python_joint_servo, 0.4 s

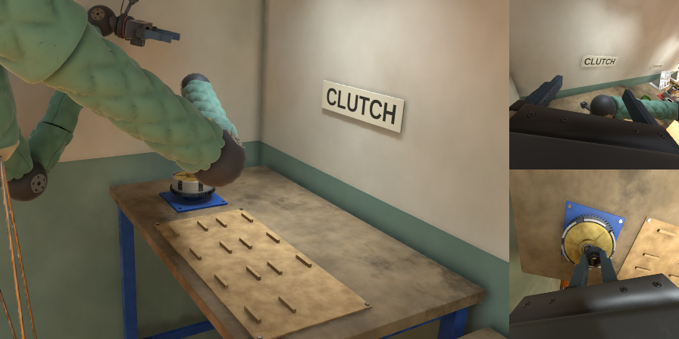R joints 52 -1 -67 76 46 -99 -133, 740 253 956, 0 0 -100, 33 -94 0, 21. L joints 19 11 24 125 66 -85 151, 720 352 1298, 74 -65 -18, -66 -75 2, 110. Torso joints 885. Camera -54 -1024 1416, 59 74 -31, 79 -61 4
right.servo_j([0.906, -0.026, -1.172, 1.335, 0.810, -1.732, -2.328])
right.gripper.move(0.021)
left.servo_j([0.332, 0.192, 0.414, 2.180, 1.160, -1.483, 2.634])
left.gripper.move(0.110)
torso.move(0.885)

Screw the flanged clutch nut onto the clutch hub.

right.servo_j([0.910, -0.050, -1.177, 1.312, 0.806, -1.725, -2.322])
right.gripper.move(0.000)
